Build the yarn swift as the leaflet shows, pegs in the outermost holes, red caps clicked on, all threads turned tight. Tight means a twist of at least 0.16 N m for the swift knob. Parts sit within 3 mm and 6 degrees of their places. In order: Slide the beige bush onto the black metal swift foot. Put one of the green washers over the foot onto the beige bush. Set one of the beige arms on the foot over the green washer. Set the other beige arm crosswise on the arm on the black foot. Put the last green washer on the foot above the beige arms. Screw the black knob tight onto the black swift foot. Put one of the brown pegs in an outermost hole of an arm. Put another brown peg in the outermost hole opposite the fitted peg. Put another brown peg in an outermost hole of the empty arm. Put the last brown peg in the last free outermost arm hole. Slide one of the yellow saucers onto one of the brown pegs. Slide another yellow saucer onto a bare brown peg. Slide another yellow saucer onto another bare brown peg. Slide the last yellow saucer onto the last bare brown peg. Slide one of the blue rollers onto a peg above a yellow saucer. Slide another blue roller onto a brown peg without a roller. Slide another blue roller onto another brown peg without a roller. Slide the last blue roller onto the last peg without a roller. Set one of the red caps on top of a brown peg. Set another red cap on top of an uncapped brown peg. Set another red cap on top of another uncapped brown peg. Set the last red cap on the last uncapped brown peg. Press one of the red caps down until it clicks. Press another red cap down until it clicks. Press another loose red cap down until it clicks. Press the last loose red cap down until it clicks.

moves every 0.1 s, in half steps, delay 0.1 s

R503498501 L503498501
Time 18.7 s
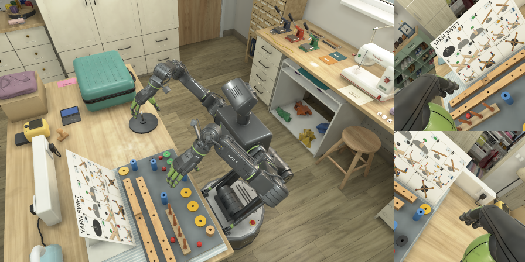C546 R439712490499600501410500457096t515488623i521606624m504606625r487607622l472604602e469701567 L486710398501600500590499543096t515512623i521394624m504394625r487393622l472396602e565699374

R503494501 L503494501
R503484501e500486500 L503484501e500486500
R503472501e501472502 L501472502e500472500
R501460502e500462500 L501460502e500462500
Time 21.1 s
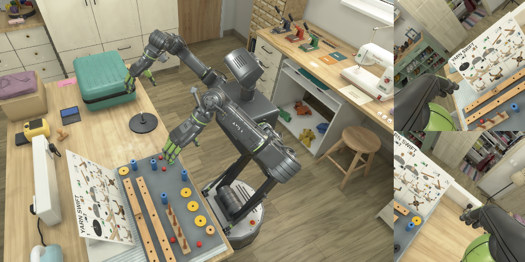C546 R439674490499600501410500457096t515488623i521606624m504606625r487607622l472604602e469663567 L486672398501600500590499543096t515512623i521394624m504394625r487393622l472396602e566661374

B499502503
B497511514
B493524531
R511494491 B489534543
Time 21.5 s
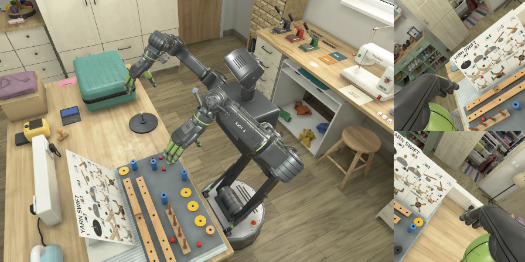C546 R441674483500600500412500453096t515488623i521606624m504606625r487607622l472604602e469663559 L492672393502600500588499547096t515512623i521394624m504394625r487393622l472396602e574661370

B488535544
B492526533
B496512515
hold
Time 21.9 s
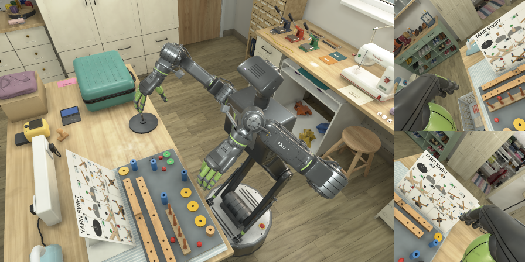C546 R456672457498600502417499444096t515488623i521606624m504606625r487607622l472604602e471663542 L516672373500600502583499556096t515512623i521394624m504394625r487393622l472396602e594661364

hold
hold
hold
hold
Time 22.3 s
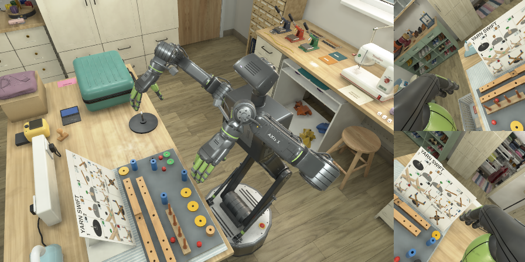C546 R450674464500600500417500445096t515488623i521606624m504606625r487607622l472604602e471664543 L509672380502600500583499555096t515512623i521394624m504394625r487393622l472396602e593660365

hold
hold
hold
hold
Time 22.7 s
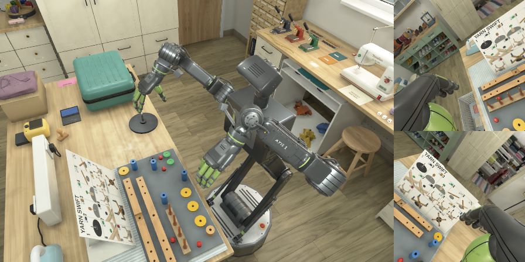C546 R453673460499600501417500445096t515488623i521606624m504606625r487607622l472604602e472663542 L513672376500600501583499556096t515512623i521394624m504394625r487393622l472396602e594661364

R497500507
R504498500499500498500 L503498501
R512500493495498496500
R518502487490498492500
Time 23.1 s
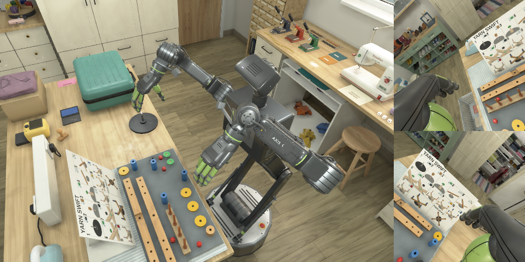C546 R453674461501600499417500444096t515488623i521606624m504606625r487607622l472604602e471663542 L512672377501600500583499556096t515512623i521394624m504394625r487393622l472396602e594661364

R523504484487498487500e499504505
R528506481482498478500e501504509
R535508477476498472500e500508512
R543506471473500467500e498512513
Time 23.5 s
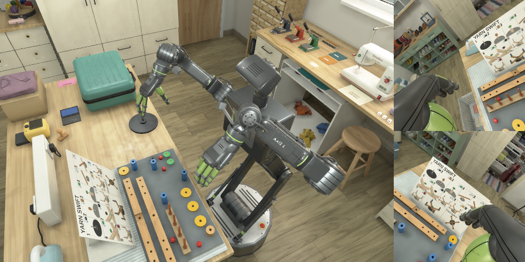C546 R458675456513598488418505443096t515488623i521606624m504606625r487607622l472604602e471664543 L512672377501600501583499556096t515512623i521394624m504394625r487393622l472396602e594661364

R550500467471502459500e497512514
R556492466466502451500e496516516
R562484467463504443500e495520519
R561472470463508436500e496520521
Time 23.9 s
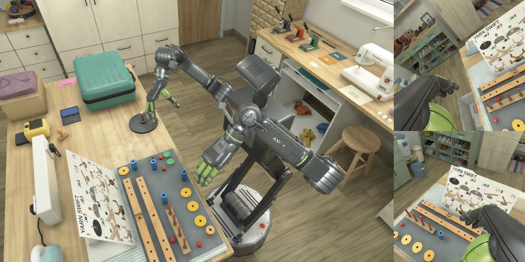C546 R470675448544583466421518441096t515488623i521606624m504606625r487607622l472604602e471667547 L512672377501600501583499556096t515512623i521394624m504394625r487393622l472396602e594661364

R559458474463510427500e498520520
R553446480464512417500e497524523
R545434485466514409500e498524524
R527422491468516400500e499524526
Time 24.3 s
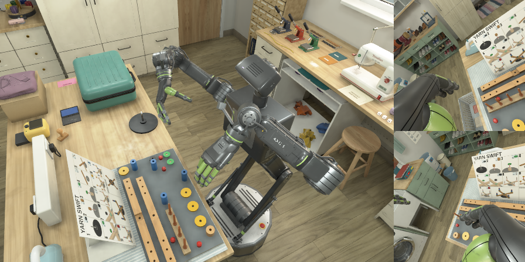C546 R484663441575535444434544439096t515488623i521606624m504606625r487607622l472604602e470672551 L512672377501600501583499556096t515512623i521394624m504394625r487393622l472396602e594661364

R503416498470518392500e500528528
R480416505473520386500e502528527
R456422513475520382500e503530528
R431436521479520377500e503532528
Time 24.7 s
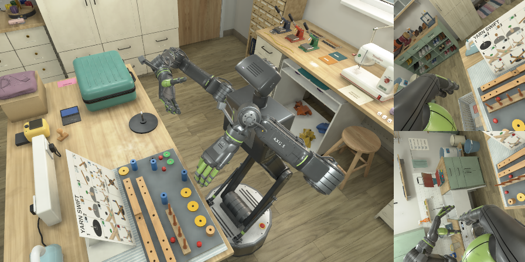C546 R481640441557451434481571432096t515488623i521606624m504606625r487607622l472604602e471678559 L512672377501600501583499556096t515512623i521394624m504394625r487393622l472396602e594661364

R408456525481518371500e506530529
R390480531481518369500
R381510535484518369500
R381540539486518368500
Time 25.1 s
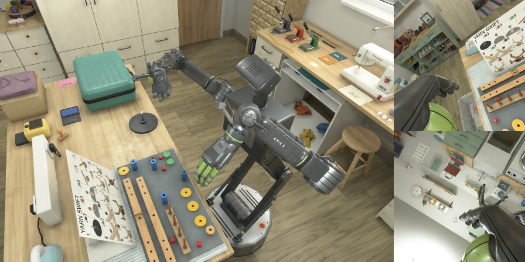C546 R454635447479423440536551422096t515488623i521606624m504606625r487607622l472604602e472685565 L512672377501600501583499556096t515512623i521394624m504394625r487393622l472396602e594661364

R387572541487518370500
R401596541488520372500
R418620543490520375500e512524523
R443632544490522380500
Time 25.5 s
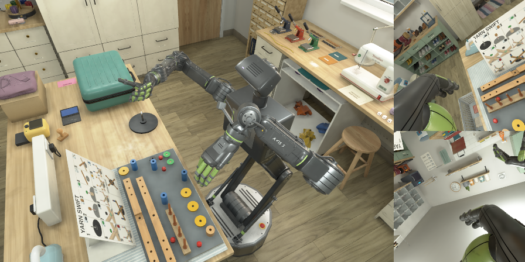C546 R431653455420465451551504414096t515488623i521606624m504606625r487607622l472604602e474689569 L512672377501600500583499556096t515512623i521394624m504394625r487393622l472396602e594661364

R466642544493522385500
R490646546496524390500
R510644548499528393500e514512515
R526636547503532400500e514504515
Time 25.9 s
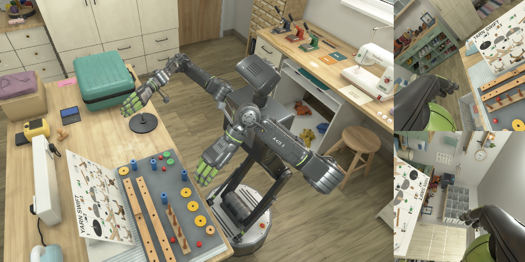C546 R424688466415540467520467408096t515488623i521606624m504606625r487607622l472604602e477695574 L512672377501600500583499556096t515512623i521394624m504394625r487393622l472396602e594661364

R542624547505532408500e512504512
R553608545506530417500e511506510
R556592543507530426500
R558576538508526437500
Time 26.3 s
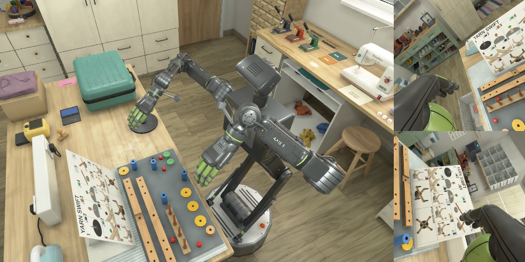C546 R434716477454587486475472407096t515488623i521606624m504606625r487607622l472604602e480697578 L512672377501600500583499556096t515512623i521394624m504394625r487393622l472396602e594660364

R556560534510522447500
R550546528511520456500
R544534522509516464500
R534524517505512474500
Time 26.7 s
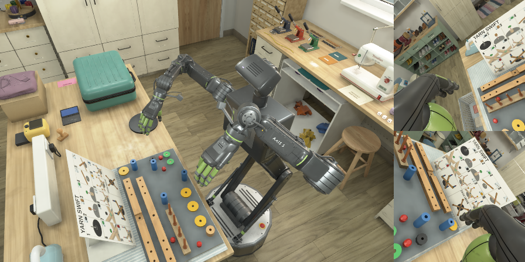C546 R448731485492600498451494413096t515488623i521606624m504606625r487607622l472604602e482700580 L512672377501600500583499556096t515512623i521394624m504394625r487393622l472396602e594661364

R523514512504508484500
R513506506504502491500
hold
R502496499500500500500
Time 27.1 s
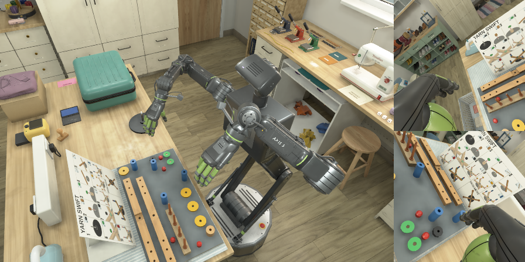C546 R451733487500600500448500414096t515488623i521606624m504606625r487607622l472604602e482700580 L512672377501600500583499556096t515512623i521394624m504394625r487393622l472396602e594661364

hold
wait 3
R504496500
R506496499
hold
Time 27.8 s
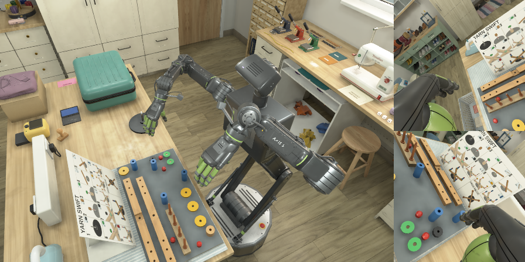C546 R451733487500600500448500415096t515488623i521606624m504606625r487607622l472604602e482700580 L512672377501600500583499556096t515512623i521394624m504394625r487393622l472396602e594661364

hold
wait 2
Ri501500500m501500500r500484501l500495502
Ri502500500r500456492l502471507
Ri502500500m502500500r502438465l506442491
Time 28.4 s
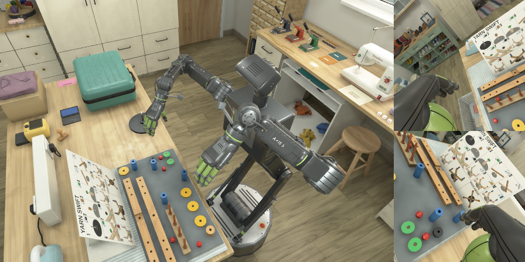C546 R451733486500600500448500415096t515488623i522605624m504606625r487596623l472600604e482700580 L512672377501600500583499556096t515512623i521394624m504394625r487393622l472396602e594661364

Rr503454448l507442463
Rl505469455
Rr501497481l501494468
hold
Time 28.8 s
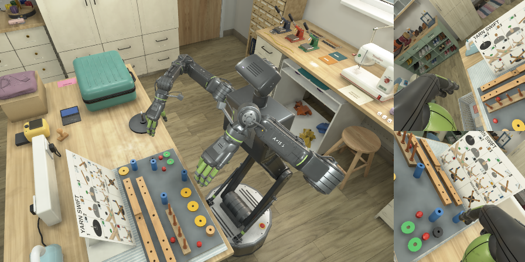C546 R451733486500600500448500415096t515488623i523606624m506606625r490540570l479539564e482700580 L512672377501600500583499556096t515512623i521394624m504394625r487393622l472396602e594661364

Rt500503501i500496501m500496500r500500496l500500495 L504500500
R511502484500498500500t500512501i500485501m500488500e495480491 L519510496
R522506463500496500500m500488500e483468480 L539524491500502500500
R534510440501494502500t500512500i501489500m500488500 L562538483500504500500
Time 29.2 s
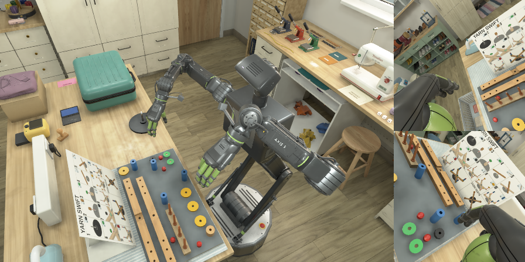C546 R453734483500600500449500414081t515498625i523592626m506596625r490540567l479539559e481696578 L515675376501600500583499555096t515512623i521394624m504394625r487393622l472396602e598663363

R546516421500490500500t500511500i501491500m500488500 L580550477500506500500
R549518412498490501500t500506500i500495500m500494500 L589560474
R551518411498490501500t500506500i500496500m500495500 L589562474500504500500
R551520411500488500500t500509500i500497500m500496500r500501499e457446407 L589560477500506500500
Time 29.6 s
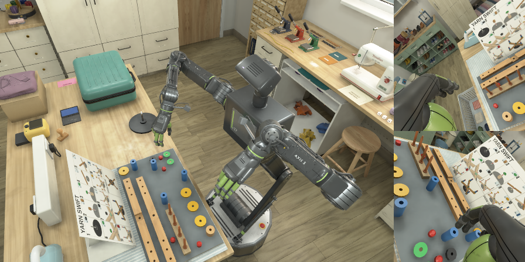C546 R462738467500600500455500411064t515507624i524585626m506586625r490540567l479539559e474688568 L531685372501600500585499553096t515512623i521394624m504394625r487393622l472396602e610673358

R551520411500488500500t500502500i500499500m500498500e461450397 L590560478500506500500
R550520409498490501500t500511499i499494499m500494499r500500499l500500499e465464392 L590560478502506499500
R550520409497490499500t500498500i500501500m501500500l501500500e470476389 L590560478502506499500
R549520412497490499500i500501500m500501500e479482389 L589560477499506498500
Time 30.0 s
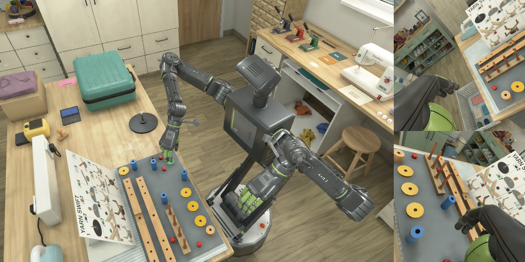C546 R473743447500600501463501407051t515515624i523580625m506581625r490540566l478539559e465678546 L550699366500600501587499549096t515512623i521394624m504394625r487393622l472396602e629692358

R549520412498488501500r500500501l500500501 L589560477499506498500
R549520412498488501500i500501500 L588560479
R549520412497490499500 L588562479500504500500e550600556
R549520414497490499500 L586562480500506500500e550590568
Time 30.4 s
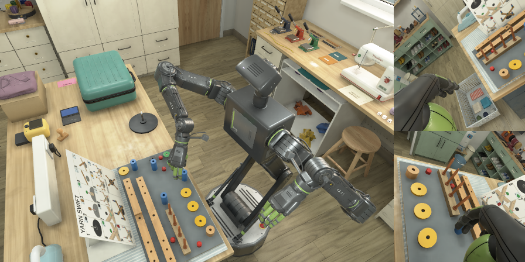C546 R484748426500600500471500404058t515511624i524583625m506583625r490540566l479539560e461676521 L570713361500600501589500545096t515512623i521394624m504394625r487393622l472396602e644714367

R549520414500490500500 L586560480499506498500e557568582
R548520413500488500500 L585556481499506498500e560544592
R548518413498488501500 L580552482e547536586
R548520413498490501500 L564542487499504498500e530526566
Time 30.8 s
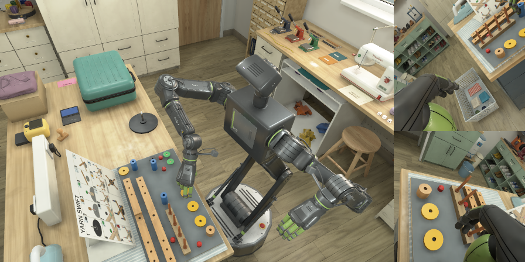C546 R496753404500600501480501402058t515510624i524583625m506583625r490540566l478539560e465679492 L591728355500600501591499541096t515512623i521394624m504394625r487393622l472396602e659732389

R548520413497490499500 L543528490e526508550
R548520413497488499500 L523514495e516498530
R548520413498490501500 L507504500e506498510
R545522416498490501500e537568426
